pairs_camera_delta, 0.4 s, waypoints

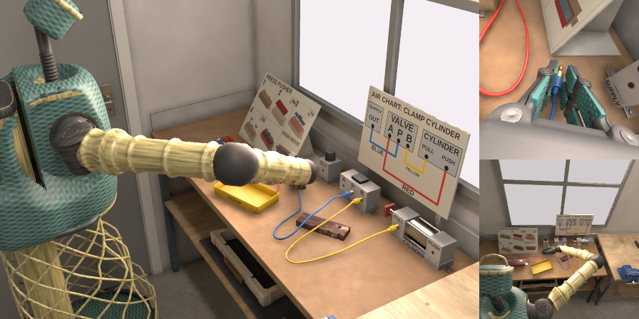R 205 72 2032, -4 13 99, 100 -8 5, 15. Camera 1109, -5 -87 -49

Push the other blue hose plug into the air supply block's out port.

position x=+0 y=-14 z=-9 rotation rx=+0.2 ry=+1.5 rz=+0.9 grip=-15
